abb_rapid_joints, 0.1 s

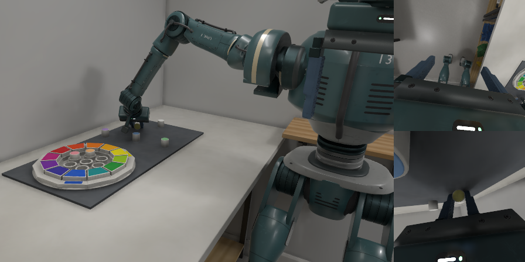R joints 27 109 -100 83 77 -52 -40, -49 -759 807, -62 -39 -68, 54 -84 -1, 26. L joints 122 16 -99 75 -60 98 -121, 478 51 1126, 0 0 -100, 0 -100 0, 110. Torso joints 351. Base. Camera 874 62 1215, -82 -48 -32, -52 85 7
T_ROB_R: MoveAbsJ [26.6,109.5,-99.6,83.0,76.8,-52.4,-40.4], vmax, fine, tool0;
T_ROB_R: g_MoveTo 26.1;
T_ROB_L: MoveAbsJ [122.0,15.9,-99.4,75.2,-60.3,97.7,-121.3], vmax, fine, tool0;
T_ROB_L: g_MoveTo 110.0;
Set_torso [351.1];
Set_base [0.0,0.0,0.0];

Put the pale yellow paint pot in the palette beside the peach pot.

T_ROB_R: MoveAbsJ [26.6,111.9,-98.4,84.6,77.2,-53.3,-41.4], vmax, fine, tool0;
T_ROB_R: g_MoveTo 0.0;
T_ROB_L: MoveAbsJ [122.0,16.0,-99.4,75.3,-60.3,97.7,-121.3], vmax, fine, tool0;
